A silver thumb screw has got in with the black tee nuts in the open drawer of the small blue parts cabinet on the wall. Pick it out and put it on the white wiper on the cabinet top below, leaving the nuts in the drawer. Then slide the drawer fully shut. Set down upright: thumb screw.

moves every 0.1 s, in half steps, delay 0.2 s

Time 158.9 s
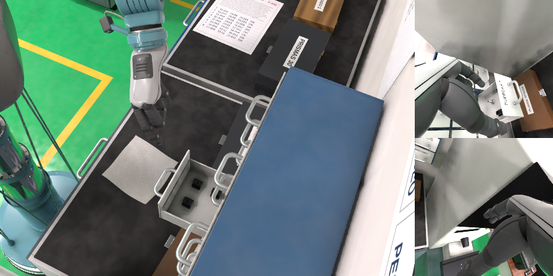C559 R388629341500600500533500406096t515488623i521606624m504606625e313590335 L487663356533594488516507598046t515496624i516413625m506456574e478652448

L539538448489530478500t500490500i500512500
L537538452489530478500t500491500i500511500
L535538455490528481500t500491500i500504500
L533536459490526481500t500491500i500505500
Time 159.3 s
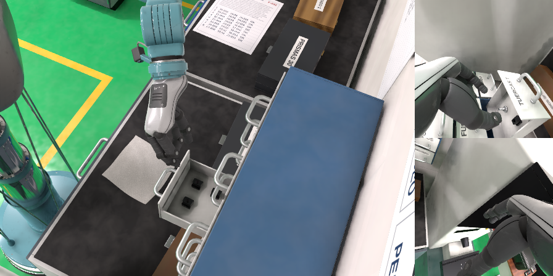C559 R388629341500600500533500406096t515488623i521606624m504606625e313590335 L495670344543586473538510592024t515481624i516428625m506456574e478657444

L531536462492524482500t500495498i500508498m500500499
L529536468492522482500t500499500i499501500m499500500
L522530475493518487500t500497499i500502499m499500500
L514522482496512491500t501487497i502511497m500500498
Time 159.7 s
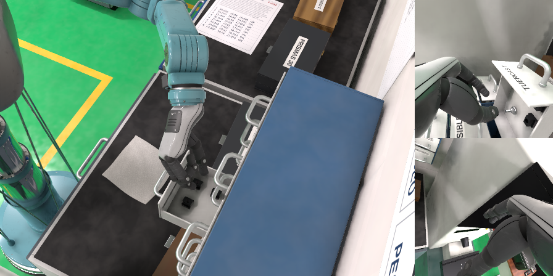C559 R388629341500600500533500406096t515488623i521606624m504606625e313590335 L502678335547578458556510582010t515471624i516437625m506456574e476663438

L507510490498506495500t500499501i500499501m501500500
Lt500496499i500504499m501500499
Lt499506502i498493502m500500501
hold
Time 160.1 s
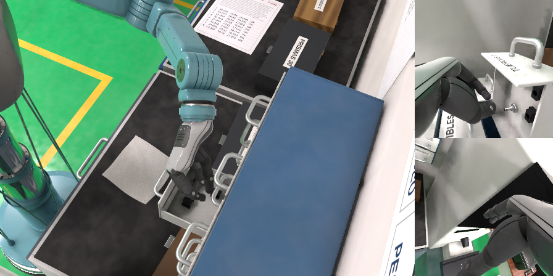C559 R388629341500600500533500406096t515488623i521606624m504606625e313590335 L506683330547573451565509576000t516464623i517443624m506456573e475666434

Li499495501
L505508496
L513522489
L521532482
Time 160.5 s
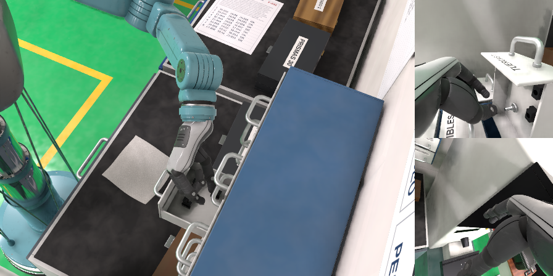C559 R388629341500600500533500406096t515488623i521606624m504606625e313590335 L506682330548573451565509576008t515470624i515437625m506456574e475666434

L523536478
L520534479
L517528484
L513520489
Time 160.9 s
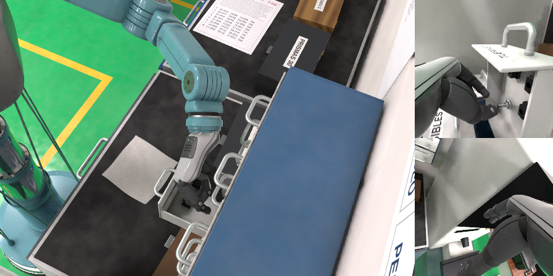C559 R388629341500600500533500406096t515488623i521606624m504606625e313590335 L509687327547573451565509576008t515470625i515437625m506456574e474668429

L510518490
L508514493
L505506496
hold
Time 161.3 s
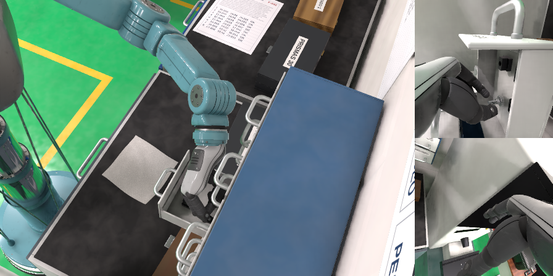C559 R388629341500600500533500406096t515488623i521606624m504606625e313590335 L512693324547573451565509576008t515470625i515437625m506456574e472670424

hold
Lt500494500i500504501
hold
Lt501494500i501506500
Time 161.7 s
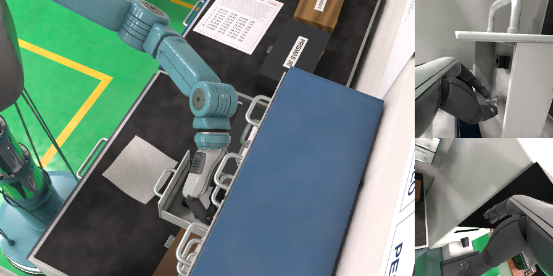C559 R388629341500600500533500406096t515488623i521606624m504606625e313590335 L513694323548573451565509576008t515470625i515437625m506456574e472670423

Lt500495500i501508500
Lt500495500i501507500
Lt500495500i501507499
L497496501t500498499
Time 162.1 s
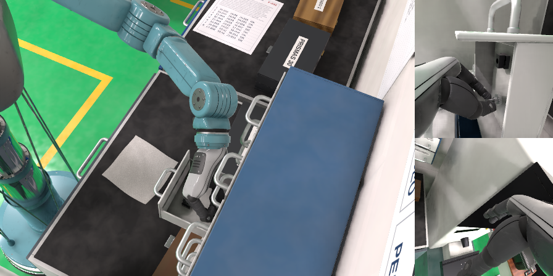C559 R388629341500600500533500406096t515488623i521606624m504606625e313590335 L513694323548573451565509576000t515463625i516443626m506456574e472670424

L495486502t501494497i502508497m500500498
L494480503t501493497m500500497
L493480505t501491498i501507498m500500497
L494486503t500495499i500506499m500500497
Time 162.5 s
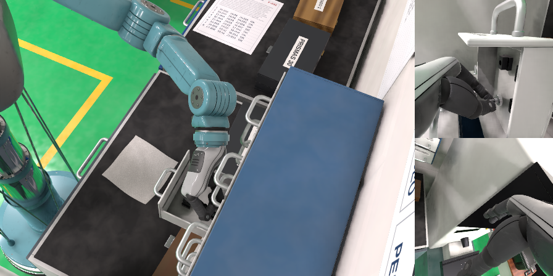C559 R388629341500600500533500406096t515488623i521606624m504606625e313590335 L512693323548573451565509576000t515463625i517447626m506456574e472670424

Lm500500497
Lm500500497
Lm500500497
hold
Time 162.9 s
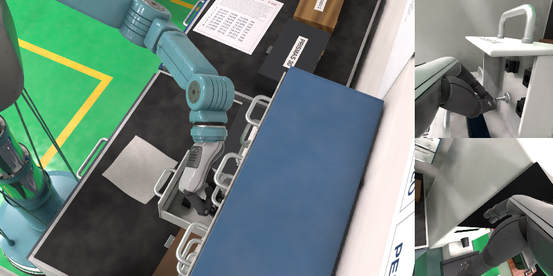C559 R388629341500600500533500406096t515488623i521606624m504606625e313590335 L511690324548573451565508576000t514460624i517450625m506456569e473669425

hold
Lt501498499i500501500m500500501
Lt501505500i499493501m500500505
Lt501509500i498485501m500500506
Lt501509500i499488499m500500506
Lt500506500i499492499
Li500497499
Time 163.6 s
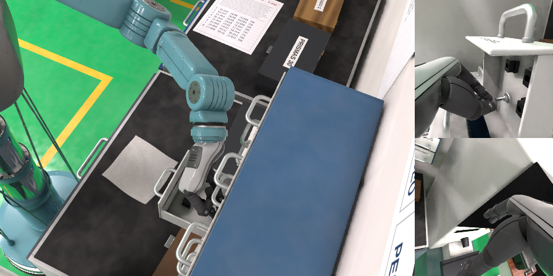C559 R388629341500600500533500406096t515488623i521606624m504606625e313590335 L511690324548573451565509576000t515464624i516444627m506456571e473669425

hold
hold
L497508505
L497516510
L498520508
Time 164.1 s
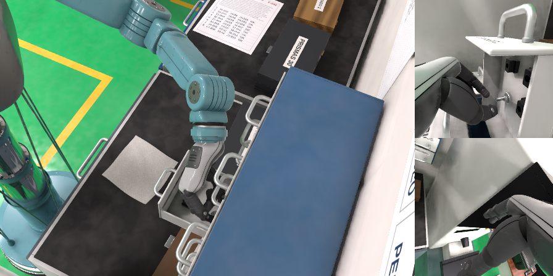C559 R388629341500600500533500406096t515488623i521606624m504606625e313590335 L511690324548573451565509576008t515470624i516437625m506456574e473669425

L498518504
L499512502
hold
hold
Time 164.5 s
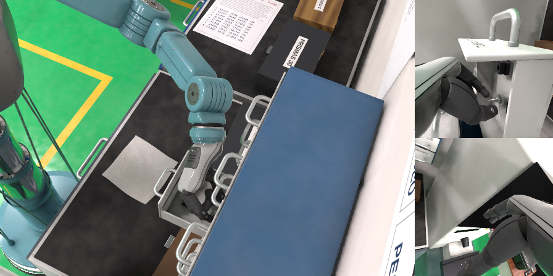C559 R388629341500600500533500406096t515488623i521606624m504606625e313590335 L511693325548573451565509576009t515470624i516437625m506456574e472670427

L500500500t500498500i500502500
Lt500496500i500504500
Lt500496500
Lt500496500i500504500
Lt500496500i501504500
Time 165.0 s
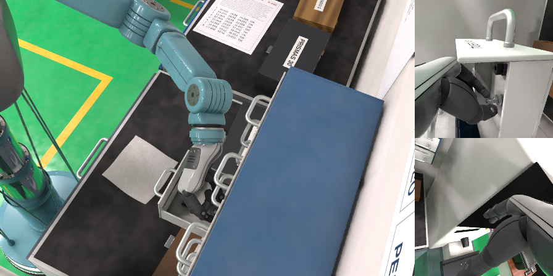C559 R388629341500600500533500406096t515488623i521606624m504606625e313590335 L511694326548573451565509576007t515469624i516438625m506456574e472670427

Lt500496500i501504500
Lt500496500i501504500
Lt500496500i500504500
Lt500499500i500501500
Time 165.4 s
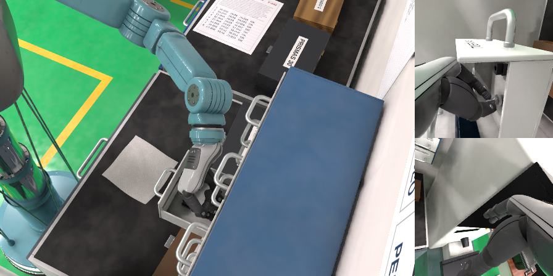C559 R388629341500600500533500406096t515488623i521606624m504606625e313590335 L511694326548573451565509576000t515464624i516443625m506456574e472670427

Lt500496498i500505498m500500498
L500498500m500500497
L497490501t501494498i501506498m500500497
L495480502m500500497
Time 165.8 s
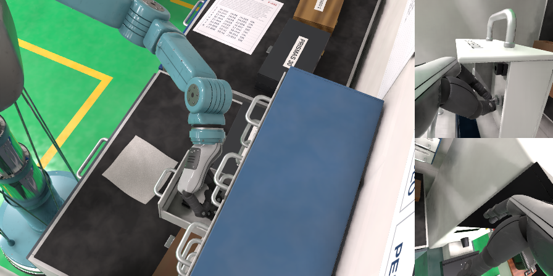C559 R388629341500600500533500406096t515488623i521606624m504606625e313590335 L511694326548573451565509576000t515463624i516445626m506456574e472670427

L494478503t500494499m500500497
L494480503m500500497
hold
L500496500m500500497
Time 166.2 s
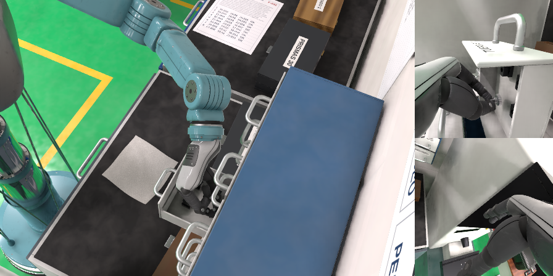C559 R388629341500600500533500406096t515488623i521606624m504606625e313590335 L510691326548573451565509576000t515462624i516445625m506456570e473669428

hold
hold
hold
L488484505
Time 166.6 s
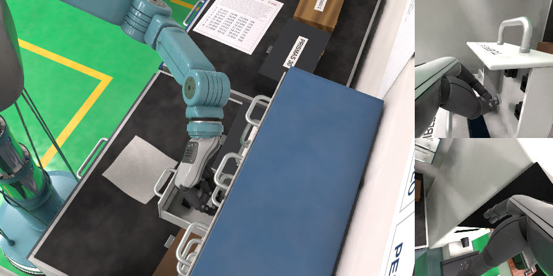C559 R388629341500600500533500406096t515488623i521606624m504606625e313590335 L509689326548573451565509576000t515462624i516445625m506456567e473669428

L477466513
L467448519
L459440526
L448436534
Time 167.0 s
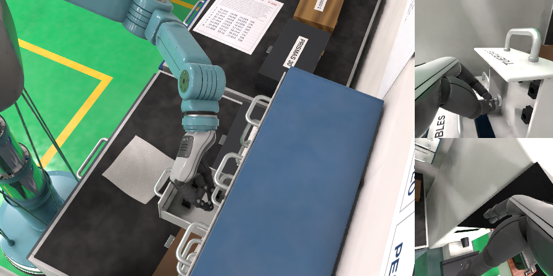C559 R388629341500600500533500406096t515488623i521606624m504606625e313590335 L506685328548573451565508576000t515462624i516445625m506456566e474668430

L443444544
L437464559e500474572
L430486572e486496581
L429506578e469530576
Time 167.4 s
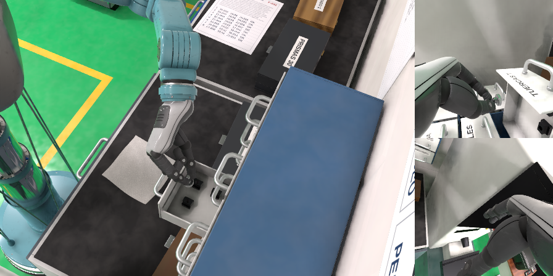C559 R388629341500600500533500406096t515488623i521606624m504606625e313590335 L497674334548573451564508576000t515462624i516445625m506456566e476662440

L433524580
L444546576502498501500
L453568568502496501500
L463586557
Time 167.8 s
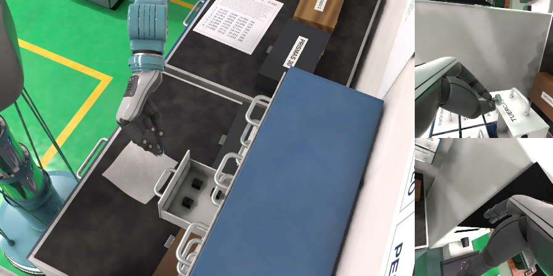C559 R388629341500600500533500406096t515488623i521606624m504606625e313589335 L482675352548573451565509576000t515462624i516445625m506456566e471667455

L470598548501498498500
L477602540501498498500
L480604537
L480604537502498501500
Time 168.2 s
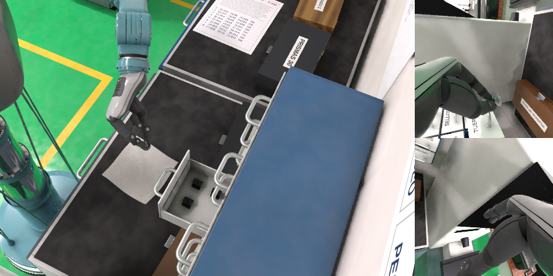C559 R388629341500600500533500406096t515488623i521606624m504606625e313589335 L474693364549572452563508577000t515462624i516445625m506456566e455680468

L480604537
L479604536503498499500
L479604536e441512525
L479604534500498500500
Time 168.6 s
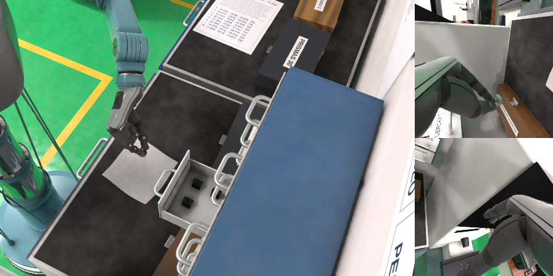C559 R388629341500600500533500406096t515488623i521606624m504606625e313589335 L470714371550573453562508578000t515462624i516445625m506456566e441685477

L481602531500498500500
L485598524
L492588516
L495570509
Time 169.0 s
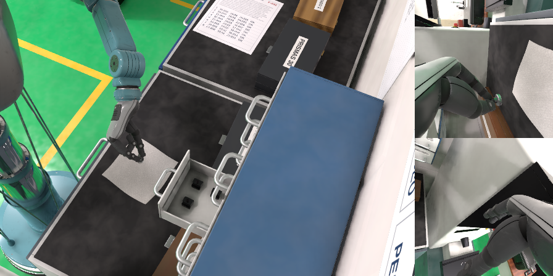C559 R388629341500600500533500406096t515488623i521606624m504606625e313589335 L466736378551573454561507579000t515462624i516445625m506456566e431687481

L499552502e496514486
L500534500e495514488
L500522500e498508492
L500514500e500504496
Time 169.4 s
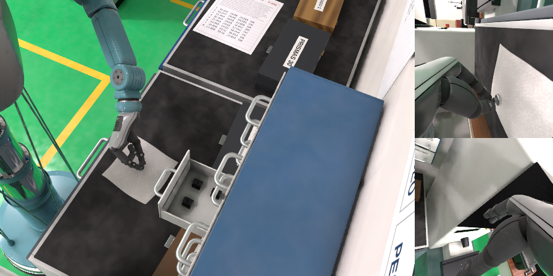C559 R388629341500600500533500406096t515488623i521606624m504606625e313589335 L466750380551573454561507579000t515462624i516445625m506456566e430689480

L500514500e500504496
Le501502498
hold
Lt502494498
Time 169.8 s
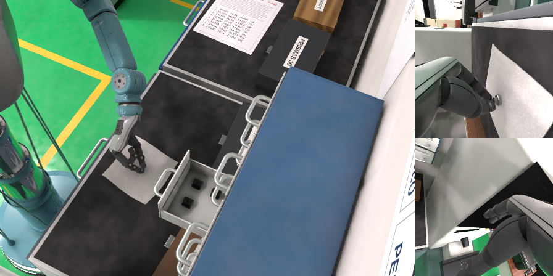C559 R388629341500600500533500406096t515488623i521606624m504606625e313590335 L466753380551573454561507579000t515462624i516445625m506456566e430690479

hold
hold
Lt500497499i500503499
Lt499500500i500501500
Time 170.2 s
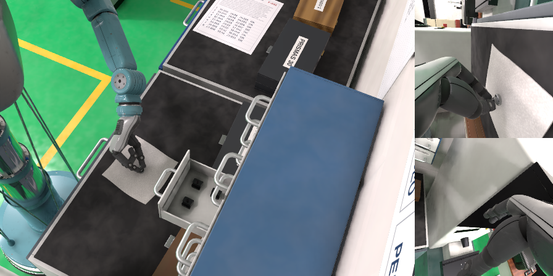C559 R388629341500600500533500406096t515488623i521606624m504606625e313590335 L466753380551573454561507579000t515462624i516445625m506456566e430690479

Lt500501500i500499500
Lt500501500i500498500
Lt500502500i500498500
Lt500503500i500497500
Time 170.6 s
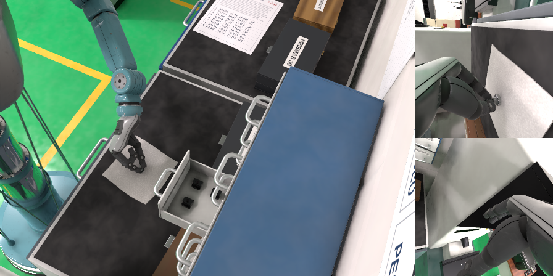C559 R388629341500600500533500406096t515488623i521606624m504606625e313590335 L466753380551573454561507579000t515463624i516444626m506456566e430690479

Lt500507500i499492500m500500502
hold
Lm500500502
Lm500500502
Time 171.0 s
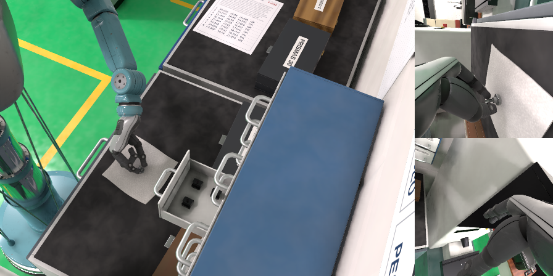C559 R388629341500600500533500406096t515488623i521606624m504606625e313590335 L466753380551573454561507579005t515468624i516439625m506456567e430690479

Lm500500502
Lm500500502
L500492500m500500502
L497474501m500500502
L498454499500498500500m500500502
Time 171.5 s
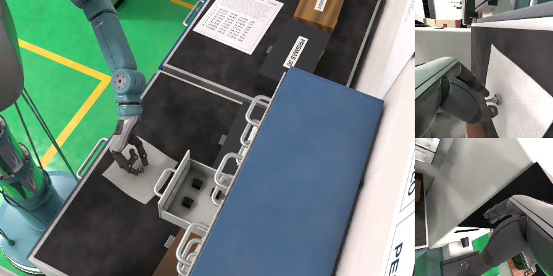C559 R388629341500600500533500406096t515488623i521606624m504606625e313590335 L466753380551573454561507579010t515471624i515435626m506456570e430690478

L499442493499498497500m500500502
L501430480497496494500m500500502
L507418465497492489500m500500502e472524485
L514410453496490486500e468538467
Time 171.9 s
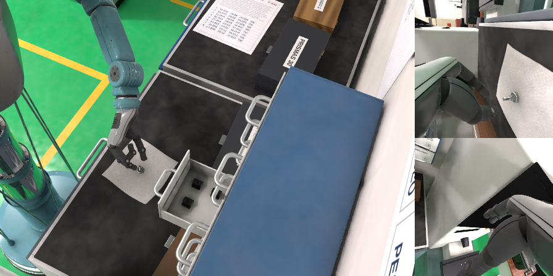C559 R388629341500600500533500406096t515488623i521606624m504606625e313590335 L465743379552572454561506579010t515471624i515435626m507456573e429688481

L517406448495488484500e473542454
L517404448493488483500e484542444
L517402448493488483500e495540436
L517402448493490483500e506538429
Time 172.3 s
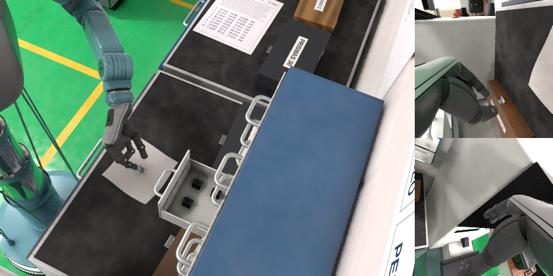C559 R388629341500600500533500406096t515488623i521606624m504606625e313589335 L468724369562565456555503583010t515471624i515435626m507456574e424694475

L517404446493490483500e515532420
L520408445495488484500e525526414
L527410442494488486500e538516407
L536424440495492488500e545508411
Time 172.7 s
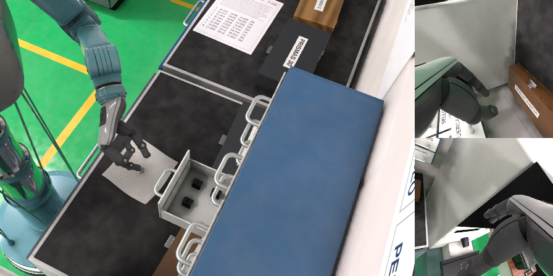C559 R388629341500600500533500406096t515488623i521606624m504606625e313590335 L472703358573555459549501587010t515471624i515435626m507456574e425702461

L549450442496496491500
L554472449498498495500
L551488459
L544496469
